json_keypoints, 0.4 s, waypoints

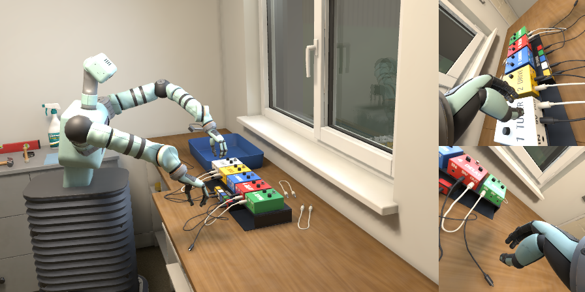R 469 -514 148, 0 1 -100, 97 -24 -1, 20, tips 13 23 104, 20 56 105, 6 56 105. L 608 -10 154, 0 0 -100, -69 73 0, 20, tips 13 -23 105, 20 -56 105, 5 -56 105. Base. Camera 388 -2038 804, 11 95 -29, 99 -13 -5
{"right": {"points": [469.6, -514.3, 268.0, 449.6, -508.8, 148.1, 488.6, -518.4, 147.9], "thumb": [13.0, 23.1, 104.3], "index": [20.3, 56.0, 105.2], "middle": [5.7, 55.8, 105.4]}, "left": {"points": [608.7, -10.5, 273.9, 594.7, 4.4, 154.0, 622.0, -24.7, 153.8], "thumb": [12.8, -23.1, 104.6], "index": [20.1, -55.5, 105.4], "middle": [4.9, -55.5, 105.4]}, "base": [0.0, 0.0, 0.000]}

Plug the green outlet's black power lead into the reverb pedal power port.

{"right": {"points": [462.0, -537.3, 270.0, 444.2, -528.7, 150.0, 480.0, -545.1, 150.0], "thumb": [13.5, 24.1, 104.4], "index": [20.2, 55.8, 105.2], "middle": [5.8, 56.2, 105.9]}, "left": {"points": [609.0, -9.4, 274.1, 595.7, 4.5, 154.0, 622.8, -24.3, 154.2], "thumb": [12.9, -23.1, 104.6], "index": [20.6, -55.1, 105.4], "middle": [4.9, -55.8, 105.3]}, "base": [0.6, 0.0, 0.001]}
